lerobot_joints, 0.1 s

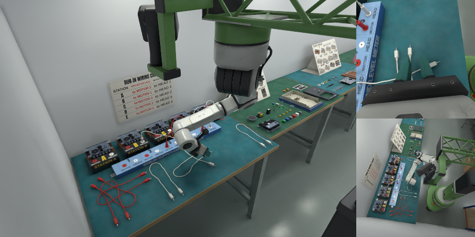R joints 61 58 -131 114 -156 110 152, 582 -96 59, 11 -65 -75, -99 -17 0, 26. Torso joints 535. Base. Camera -74 448 812, 73 -43 -53, -54 -84 -5
{"j1.pos": 60.7, "j2.pos": 58.0, "j3.pos": -130.7, "j4.pos": 114.0, "j5.pos": -156.4, "j6.pos": 110.4, "j7.pos": 152.3, "grip.pos": 28, "t1.pos": 535.0, "forward.pos": 0.0, "left.pos": 0.0, "turn_left.pos": 0.0}

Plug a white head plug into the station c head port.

{"j1.pos": 60.1, "j2.pos": 58.4, "j3.pos": -130.8, "j4.pos": 113.3, "j5.pos": -155.9, "j6.pos": 109.6, "j7.pos": 152.7, "grip.pos": 28, "t1.pos": 537.0, "forward.pos": 0.0, "left.pos": 0.1, "turn_left.pos": 0.0}
